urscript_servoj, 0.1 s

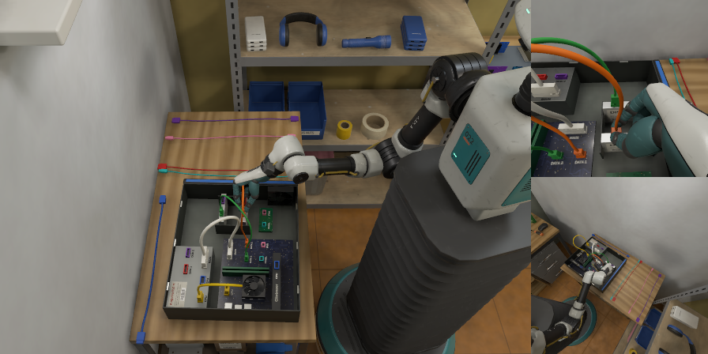R joints 5 7 102 8 -62 51, 513 -240 111, 28 48 -83, 80 -59 -7, 0, tips 12 38 124, 17 53 125, 6 45 63, -10 43 56, -22 42 51. Torso joints 446. Base. Camera 633 455 1215, -16 -57 -81, -96 26 0
servoj([0.0819, 0.1285, 1.7835, 0.1442, -1.0737, 0.8828])
rq_move(255)
set_thumb([0.012, 0.038, 0.124])
set_index([0.017, 0.053, 0.125])
set_middle([0.006, 0.045, 0.063])
set_ring([-0.010, 0.043, 0.056])
set_little([-0.022, 0.042, 0.051])
set_torso([0.446])
set_base([0.000, 0.000, 0.0000])

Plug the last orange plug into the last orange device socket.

servoj([0.0770, 0.1253, 1.7540, 0.1410, -1.0515, 0.8760])
set_thumb([0.020, 0.075, 0.104])
set_index([0.024, 0.018, 0.103])
set_little([-0.022, 0.042, 0.050])
